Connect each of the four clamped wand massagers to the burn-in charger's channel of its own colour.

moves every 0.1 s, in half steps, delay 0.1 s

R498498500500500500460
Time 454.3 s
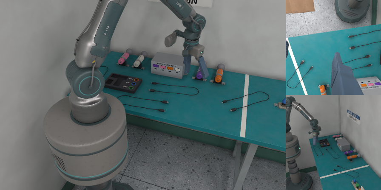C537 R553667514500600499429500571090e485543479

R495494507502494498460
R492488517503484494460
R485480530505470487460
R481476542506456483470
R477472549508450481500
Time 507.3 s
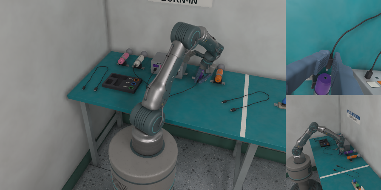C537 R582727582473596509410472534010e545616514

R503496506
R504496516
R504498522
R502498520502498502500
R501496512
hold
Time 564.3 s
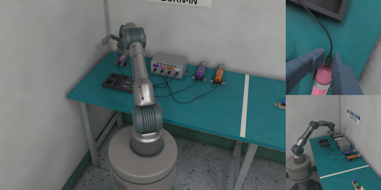C537 R453726639473596507410472534021e487633544

hold
hold
R502474486502500500500
R501450472506502499540
R495426454516502500540
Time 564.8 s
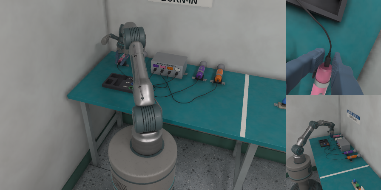C537 R453721637473596509410472534021e487629541

R488420445528504497540
R482418448540506496540
R477424456546508495517
R480428464548508495500
R480430468547506493500
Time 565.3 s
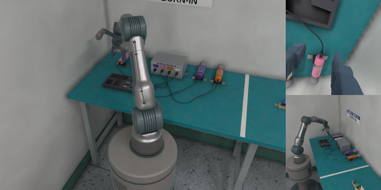C537 R448702625477588543411464527070e488606513

R481438472538504496500
R483454476524504499500
R493474487512502499500
hold
R500498498500500500500
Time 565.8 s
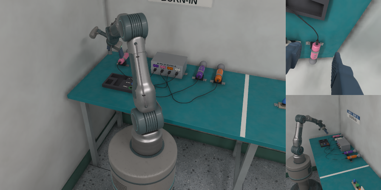C537 R445692621481577560410461521070e488600501

hold
hold
hold
hold
hold
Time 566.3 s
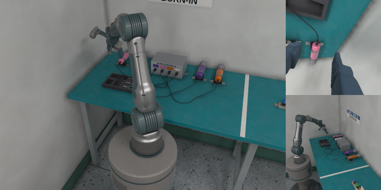C537 R445692621480578560411461522070e488600501

hold
hold
hold
hold
hold
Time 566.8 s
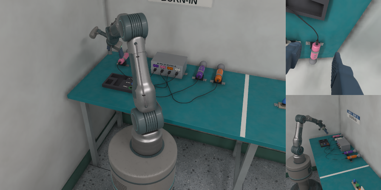C537 R445692621480578560411461522070e488600501

done
